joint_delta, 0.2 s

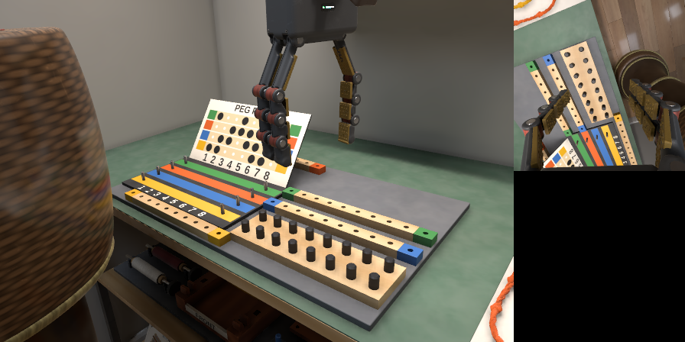R joints 67 16 39 103 -1 21 -123, 213 -427 229, -1 0 -100, -84 54 0, 95. Torso joints 458. Camera -222 -580 386, 81 43 -39, 45 -89 -6

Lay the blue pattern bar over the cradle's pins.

R444541501460524494454500
